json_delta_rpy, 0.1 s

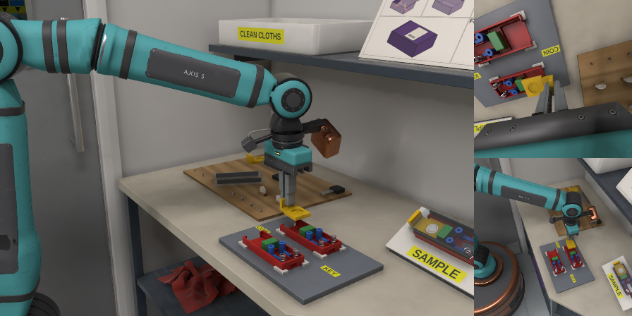R 588 -238 76, 3 0 -100, 10 99 0, 7. Camera -48 -973 482, 54 78 -31, 82 -57 -2

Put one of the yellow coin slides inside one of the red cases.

{"arm": {"position": {"x": -1.2, "y": -0.3, "z": -0.5}, "rotation": {"roll": -0.1, "pitch": 0.2, "yaw": 0.6}, "grip": 0.00}}
